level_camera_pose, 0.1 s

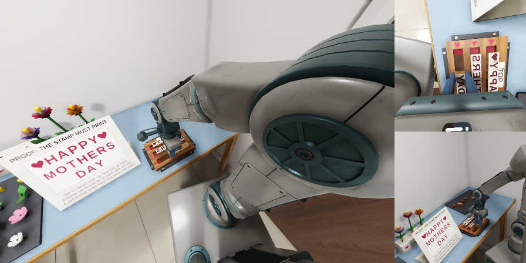R -113 490 277, -9 99 -7, -56 0 83, 23. Camera 532, 0 79 62, 100 0 0
R472623319491599493444500583023

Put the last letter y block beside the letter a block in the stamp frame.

R472624320491599494444500583000
